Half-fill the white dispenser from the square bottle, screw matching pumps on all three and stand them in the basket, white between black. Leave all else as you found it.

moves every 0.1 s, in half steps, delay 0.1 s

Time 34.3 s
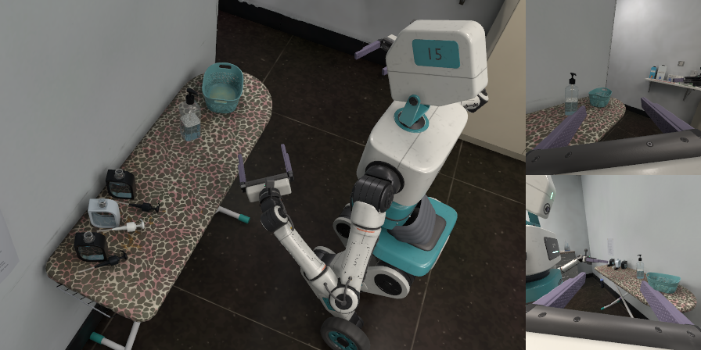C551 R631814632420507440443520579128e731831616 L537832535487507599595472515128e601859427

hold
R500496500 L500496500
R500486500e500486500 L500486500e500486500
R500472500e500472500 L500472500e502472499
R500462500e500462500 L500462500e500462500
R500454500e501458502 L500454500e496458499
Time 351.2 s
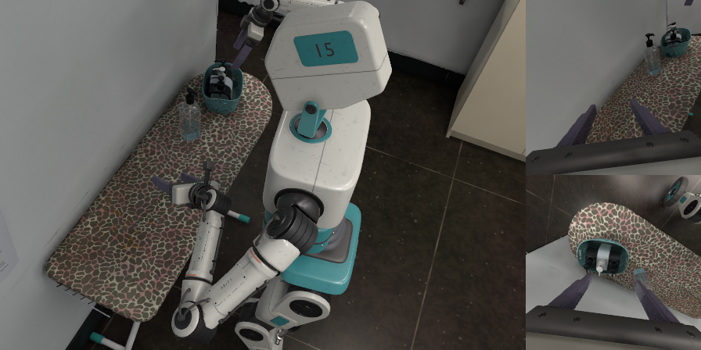C551 R512817629463593502498501400101e608751603 L469824496447552567584530544080e497805378

hold
hold
hold
hold
hold
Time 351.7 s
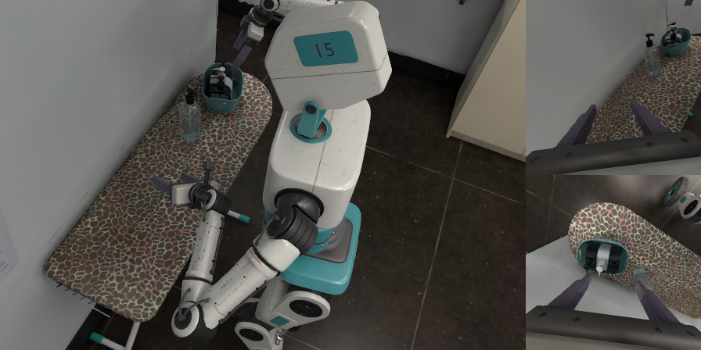C551 R512817629463593502498501400101e608751603 L469824496447552567584530544080e497805379

hold
hold
hold
hold
hold
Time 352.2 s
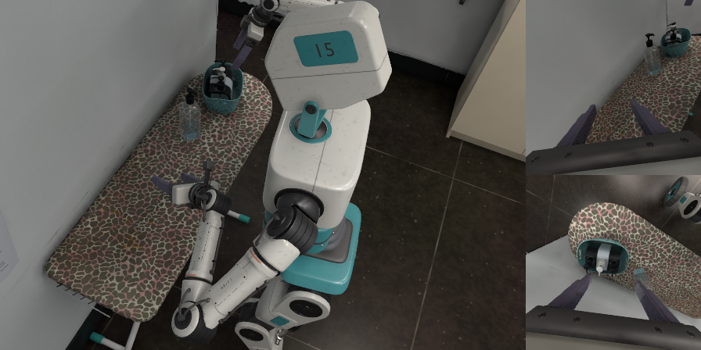C551 R512817629463593502498501400101e608751603 L469824496447552567584530544080e497805378

hold
hold
hold
hold
hold
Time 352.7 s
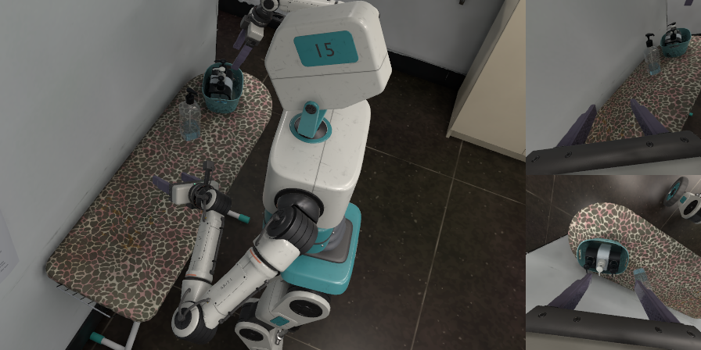C551 R512817629463593502498501400101e608751603 L469824496447552567584530544080e497805378

done
